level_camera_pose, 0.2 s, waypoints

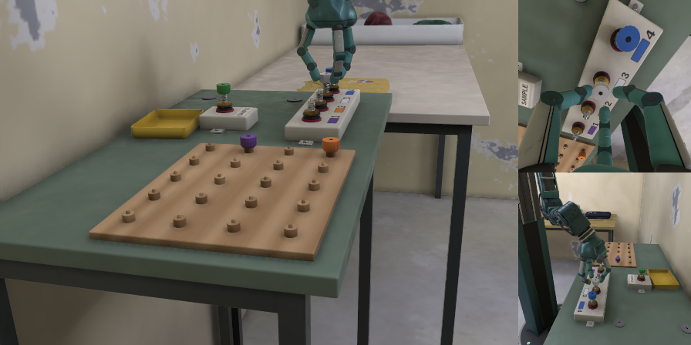R 134 206 1126, -1 100 0, 94 0 -35, 35, tips 0 -29 153, 20 12 152, -22 13 152. Base. Camera 292, -1 34 94, 100 4 0
R533552532499600500594500465035t500500500i500500500m500500500 B500500500

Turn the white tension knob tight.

R537552536500600500593500464034t500504499i502501500
